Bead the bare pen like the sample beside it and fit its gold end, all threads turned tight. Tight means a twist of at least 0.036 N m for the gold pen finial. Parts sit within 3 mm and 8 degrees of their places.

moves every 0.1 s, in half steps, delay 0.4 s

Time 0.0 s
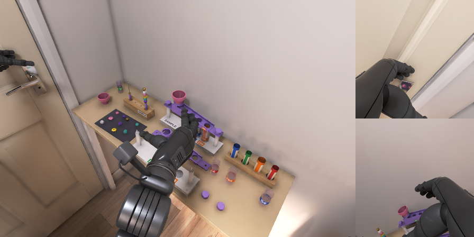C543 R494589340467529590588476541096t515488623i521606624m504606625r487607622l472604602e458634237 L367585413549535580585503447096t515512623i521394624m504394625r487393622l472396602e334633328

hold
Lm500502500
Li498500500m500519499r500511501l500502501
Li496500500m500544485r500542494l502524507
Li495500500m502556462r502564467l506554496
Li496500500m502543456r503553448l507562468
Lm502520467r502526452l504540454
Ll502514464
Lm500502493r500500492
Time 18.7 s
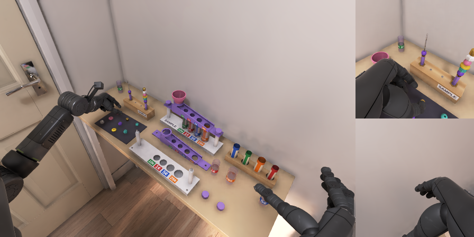C543 R553583298496529596596476511096t515488623i521606624m504606625r487607622l472604602e498619193 L440647416561577519529500404016t515475624i515432626m506456574r490460566l478461559e376629316

L508528486500500497500e480494500
L503518497e483494506
Le490496504
L500502503
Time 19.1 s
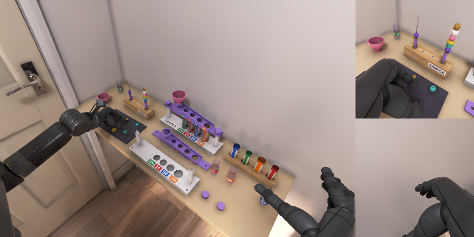C543 R554583298496529596596476511096t515488623i521606624m504606625r487607622l472604602e498619193 L445654403563575519528500404016t515475624i515432626m506456574r490460566l478461559e370628311

hold
hold
hold
hold
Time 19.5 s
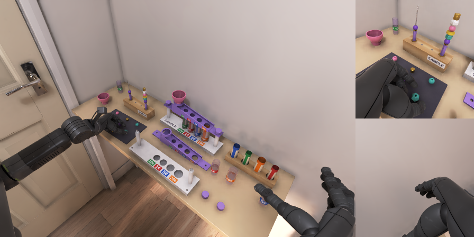C543 R553583298496529596596476511096t515488623i521606624m504606625r487607622l472604602e498619193 L446657402564574519528500404016t515475624i515432626m506456574r490460566l478461559e368627311

hold
L501500501
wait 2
L502508507500502500500
L500516511
L499522510
L500522506
L500518503
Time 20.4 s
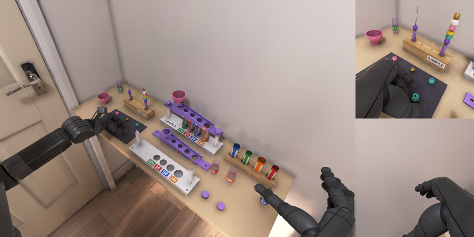C543 R553583298496529596596476511096t515488623i521606624m504606625r487607622l472604602e498619193 L446658402564574519528500404016t515475624i515432626m506456574r490460566l478461559e368627312

L501512501
L500508500
hold
L500502500500500500500
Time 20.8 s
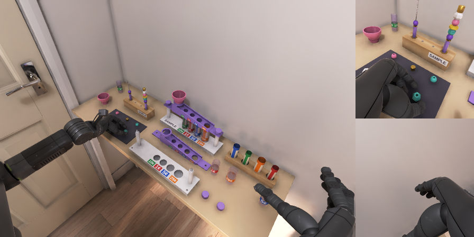C543 R553583298496529596596476511096t515488623i521606624m504606625r487607622l472604602e498619193 L446662404564574518527500404016t515475624i515432626m506456574r490460566l478461559e369627312

Lt499500500
hold
Lt499495500i500506500
hold
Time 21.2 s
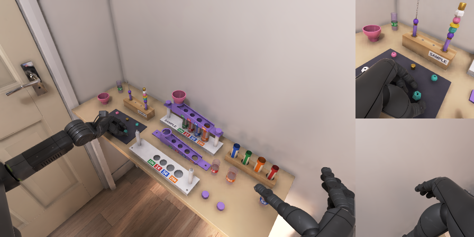C543 R553583298496529596596476511096t515488623i521606624m504606625r487607622l472604602e498619193 L446663404564574519527500404015t516475624i515432626m506456574r490460566l478461559e369627312

hold
Lt499495500i501506500
L501502501i501506500
Lt499495500i501506500
Lt499499499
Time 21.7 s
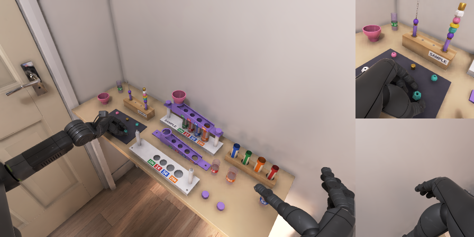C543 R553583298496529596596476511096t515488623i521606624m504606625r487607622l472604602e498619193 L446662404565574519527500404010t516471625i515436626m506456574r490460566l478461559e369627312

Lt499495498i500505498m500500499r500500499l501500499
L501500501m500500497r500500497l501500498
L501496501t499493499i500506498
L500488503m500500497r500500497l500500497
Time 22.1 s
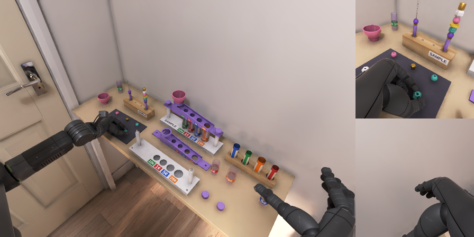C543 R553583298496529596596476511096t515488623i521606624m504606625r487607622l472604602e498619193 L446663403565574519527500404005t516469625i516440626m506456574r490460566l478461559e369627312

L500478506t500494499i501506499m500500497
L497466511
L495454520500498500500m500500498r499499498l500499499
L489444534
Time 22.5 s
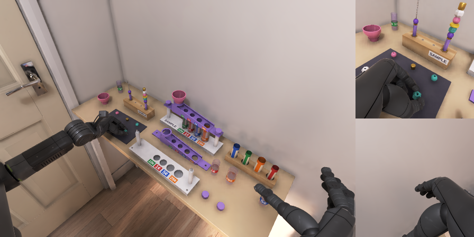C543 R554583298496529596596476511096t515488623i521606624m504606625r487607622l472604602e498619193 L446662403564574518527500404005t515468624i516441626m506456572r490460563l479461557e369627312

L487436548500496500500
L486436558500496500500e489488564
L485436565500496500500
L483440570500496500500
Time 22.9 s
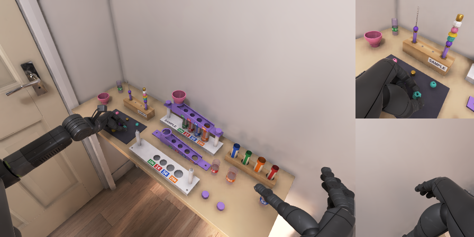C543 R553583298496529596596476511096t515488623i521606624m504606625r487607622l472604602e498619193 L445655406564574519528500404004t515468625i516441626m506456569r490459561l479460555e367626317

L483444573500496500500
L485448574500496500500
L485450577500494500500
L490452577500494500500t502494499m500500499
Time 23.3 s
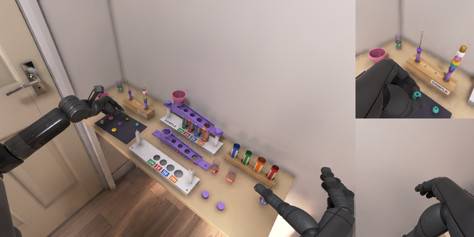C543 R553583298496529596596476511096t515488623i521606624m504606625r487607622l472604602e498619193 L442642418564574521531500405004t515468625i516441626m506456569r490459561l478460555e366623330

L495458575e513472565
L502466565500496500500e515474556
L507474551500494500500
L513486532
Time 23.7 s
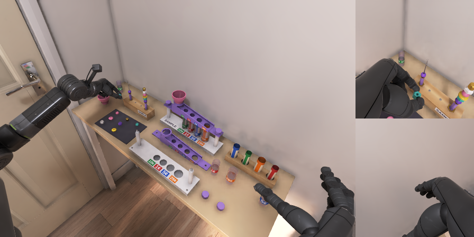C543 R553583298497529596596476511096t515488623i521606624m504606625r487607622l472604602e498619193 L438631434563574523534500406004t515468625i516441626m506456569r490459561l478460555e368619343

L513492518500496500500
L510496510
hold
hold
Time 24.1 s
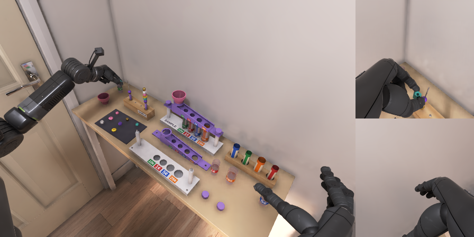C543 R553583298497529596596476511096t515488623i521606624m504606625r487607622l472604602e498619193 L438625447563574524537499407005t516468625i516441626m507456568r490459561l478460555e372615353

hold
hold
hold
L501498496
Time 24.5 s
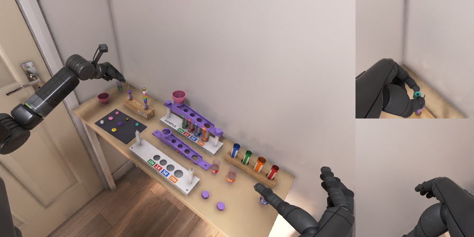C543 R554583298496529596596476511096t515488623i521606624m504606625r487607622l472604602e498619193 L440625449562574525538499408005t516468625i516441626m507456568r490459561l478460555e374615354

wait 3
L510496504
L519494509
L523494511
L520498511
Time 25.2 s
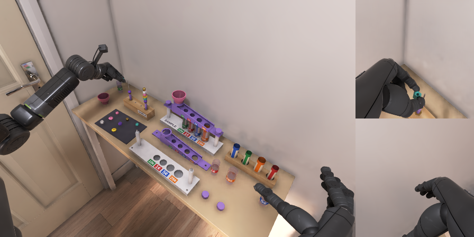C543 R553583298496529596596476511096t515488623i521606624m504606625r487607622l472604602e498619193 L440625448562574525538500408005t516468625i516441626m507456568r490459561l478460555e373615354

L513502507
L506504503
L503506500
L501506499
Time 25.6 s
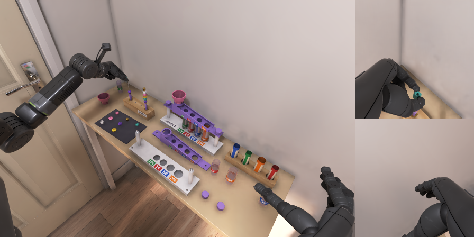C543 R554583298497529596596476511096t515488623i521606624m504606625r487607622l472604602e498619193 L444624450562574525538499408005t516468625i516441626m507456568r490459561l478460555e377615356

L501508499
L500512500
L500520500
L499528499
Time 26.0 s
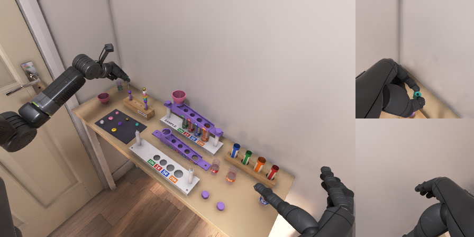C543 R553583298496529596596476511096t515488623i521606624m504606625r487607622l472604602e498619193 L445626451562574525538500408005t516468625i516441626m507456568r490459561l478460555e378615356

L500542497
L501548499
L501538499
L500522500
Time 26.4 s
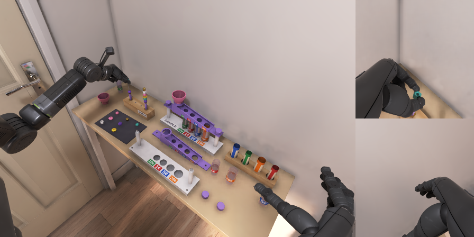C543 R554583298496529596596476511096t515488623i521606624m504606625r487607622l472604602e498619193 L444631451562574525538499408005t516468625i516441626m507456568r490459561l478460555e378616355

L500512500
L501510499
hold
hold
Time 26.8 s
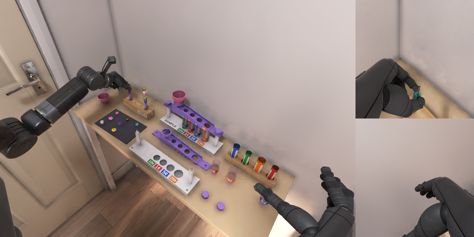C543 R554583298496529596596476511096t515488623i521606624m504606625r487607622l472604602e498619193 L445638451562574525538500408005t516468625i516441626m507456568r490459561l478460555e379618352

L500498500
hold
hold
hold
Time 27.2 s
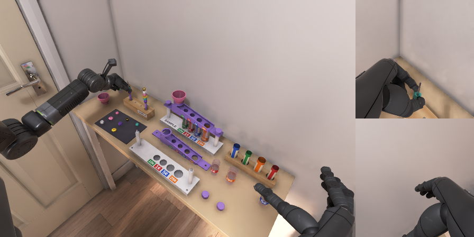C543 R554583298496529596596476511096t515488623i521606624m504606625r487607622l472604602e498619193 L445639451562574525538499408005t516468625i516441626m507456568r490459561l478460555e379618352

Lt500494498
Lt500499500i500498500
Lt499513502i499481502m500500502r500500501
Lt499531501i499471501m500501504r500500502l500500501
Lt499539499i499465499m500501505r500499503l500500502
Lt500530497i501476498r500499503
Lt500519496i501481496m500500503r500500502l500500502
Li501489497r500500502
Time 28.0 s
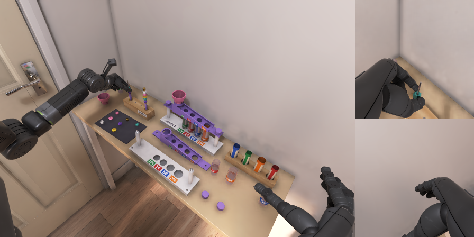C543 R554583298496529596596476511096t515488623i521606624m504606625r487607622l472604602e498619193 L445639451562574525538500408015t516474626i515432628m507456569r490459561l478460555e379618352

Li500494498r500501501l500500501
Lr500501501
Lr500501501l501501501
hold
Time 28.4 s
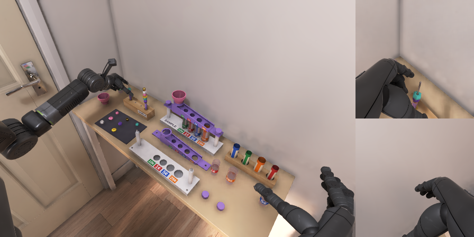C543 R554583298496529596596476511096t515488623i521606624m504606625r487607622l472604602e498619193 L445639451562574525538500408066t515510624i516400625m507457574r490459564l478460557e379618352

Lt500497501i500501500l501501501
L494498494t500489502i500506501
L486498489t500484501i500511501e479498493
L477500475500502506500t500486499i500509500
L471504458499504513500t500490494
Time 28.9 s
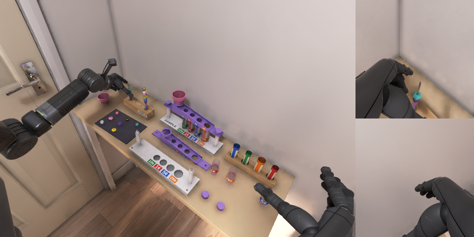C543 R554583298496529596596476511096t515488623i521606624m504606625r487607622l472604602e498619193 L445639451562574525538500408068t515511623i516399625m507457575r490460566l479461559e379618352

L470512438496508521500t499491488i499507491
L473518421494510527500t500489484i499509485
L478524410492512531500t501490487i501510483
L485530406494512533500t501489493i501509489e460498470
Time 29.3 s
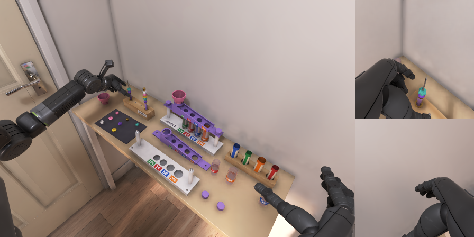C543 R553583298496529596596476511096t515488623i521606624m504606625r487607622l472604602e498619193 L439640444558578524536501407045t516494621i516410626m507457575r490460566l479461559e374618349

L491536405492514534500t500497497i501509495
L495540407492514534500t500496499i500503499
L498544415492512534500t501497500i501504500
L501546426494512533500i500502500
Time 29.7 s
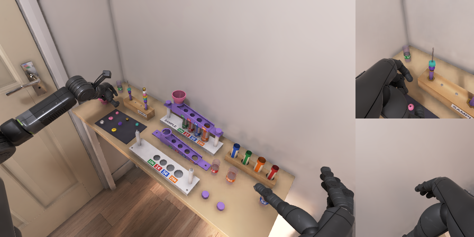C543 R553583298496529596596476511096t515488623i521606624m504606625r487607622l472604602e498619193 L435645428544588517529504404028t516482607i516422609m507457575r490460566l479461559e365618342

L503544445491512533500t500502500i500501499
L503538465491512533500t499500499i500503499m500500498r500500498l500500499
L504530484494512530500t500499500i500501500m499500500r501500500l500500501
L504522496495510526500t500498500i500502500m500500499r500500499l501500500
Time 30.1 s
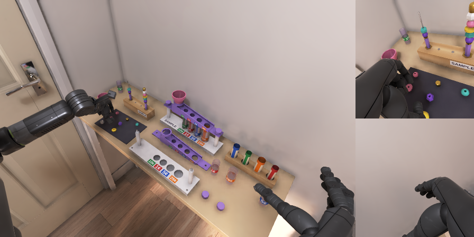C543 R553583298496529596596476511096t515488623i521606624m504606625r487607622l472604602e498619193 L433654410523597509520505402020t517478607i517428608m507457575r490460566l479461559e362619337

L504512501496506516500t500498500i500502500m500500498r500499498l500500499
Lt500499500i500499500m500500501r500500501l500500501
Lm500500501r500500501l500500501
hold
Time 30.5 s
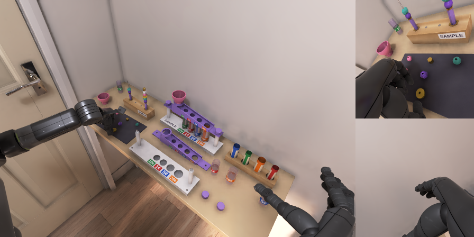C543 R554583298497529596596476511096t515488623i521606624m504606625r487607622l472604602e498619193 L433661405502600504511503401019t516478607i517430607m506457574r491460565l479461559e365619340

L500498500t500501500
hold
L499506504
L499512507
L499518507
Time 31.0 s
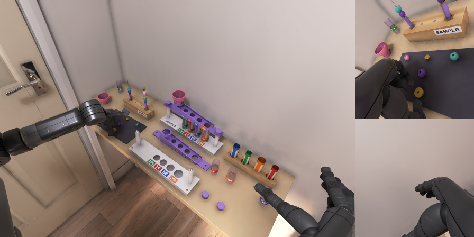C543 R553583298496529596596476511096t515488623i521606624m504606625r487607622l472604602e498619193 L433662405500600503510503401019t516477606i517429607m506457574r490460566l479461560e366619341

L502520504
L501518501e500500503
L500512500
L500506500
hold
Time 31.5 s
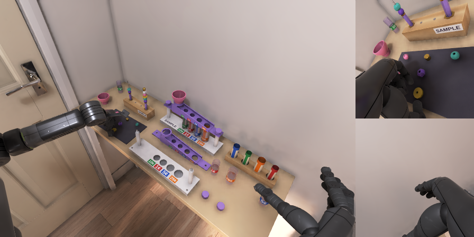C543 R553583298496529596596476511096t515488623i521606624m504606625r487607622l472604602e498619193 L432665406500600503510503401019t516477606i517429607m506457574r490460566l479461560e366620340

hold
Lt501497500i500503500
Lt501495500i501505500
hold
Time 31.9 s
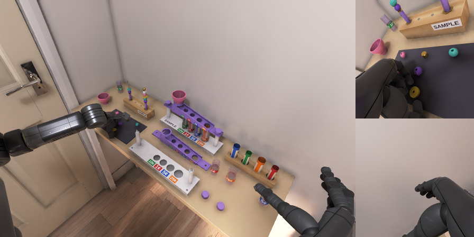C543 R553583298496529596596476511096t515488623i521606624m504606625r487607622l472604602e498619193 L432667406500600503510503401019t516477606i517429607m506457574r490460566l479461560e366620341

Li501505500
L501500501i500505500
Lt500499500i500505500
Lt500498500i500505500
Lt500497500i500505500
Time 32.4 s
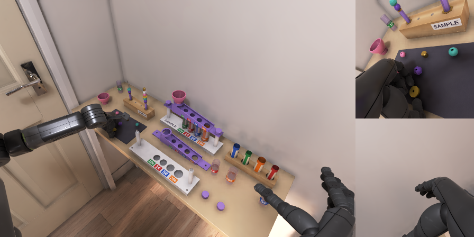C543 R553583298496529596596476511096t515488623i521606624m504606625r487607622l472604602e498619193 L432667406500600503510503401013t517473606i518433607m506457574r490460566l479461560e366620341

Lt500496500i500505500
Lt500499500i500501500
Lt501498499i501502498m500500497r500500498l500500498
Lr500500497
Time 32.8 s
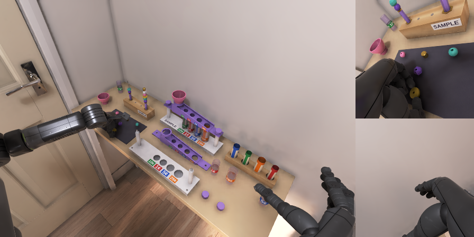C543 R553583298496529596596476511096t515488623i521606624m504606625r487607622l472604602e498619193 L432667406500600503510503401009t517472606i518439608m506457574r490460566l479461560e366620341

Lt501496498i501505498m500500497l501500497
Lt500497499m500500497r500500497
Lm500500497r500500497l501499498
Lm500500497l500500498
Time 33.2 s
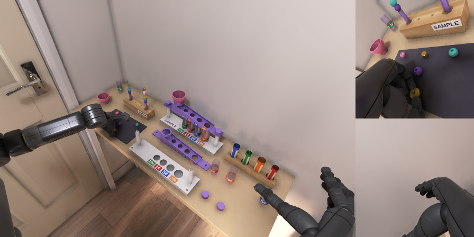C543 R553583298496529596596476511096t515488623i521606624m504606625r487607622l472604602e498619193 L432667406500600503510503401007t518470606i518440607m506457572r490460564l479461558e366620341

Lm500500497r500500497l500500498
hold
Lm500499498r500499498l500499498
hold
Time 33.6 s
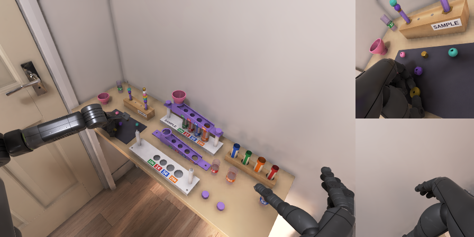C543 R553583298496529596596476511096t515488623i521606624m504606625r487607622l472604602e498619193 L432667406500600503510503401006t518469606i518439608m506457569r490460561l479460556e366620341

hold
Lr499499499
hold
hold
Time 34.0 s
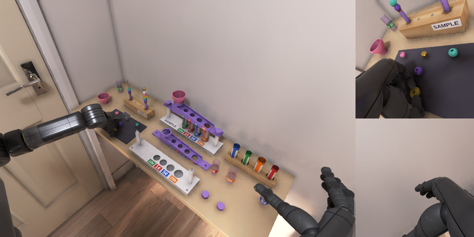C543 R553583298496529596596476511096t515488623i521606624m504606625r487607622l472604602e498619193 L432667406500600503510503401006t518469606i518439608m506456566r491459559l479460554e366620341

L500496500
L501492501
L500484503
L503478506
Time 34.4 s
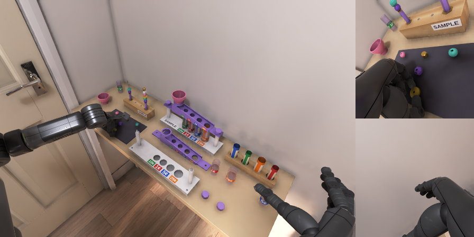C543 R553583298496529596596476511096t515488623i521606624m504606625r487607622l472604602e498619193 L432667406500600503510503401006t518469606i518439608m506456566r490459558l479459553e366620341

L502472510500504500500
L502466516500506500500
L501456525500510500500
L502448538500510500500
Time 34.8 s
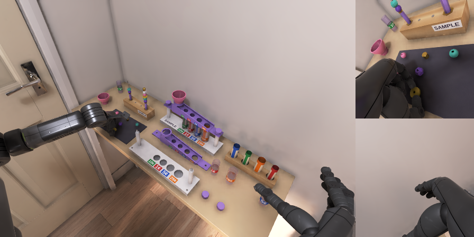C543 R553583298496529596596476511096t515488623i521606624m504606625r487607622l472604602e498619193 L432665407500600503510503401006t518469607i518439608m506456566r490459558l478459553e366619341

L504444551500512500500
L504440562500512500500
L504440568500512500500
L506442569500510500500
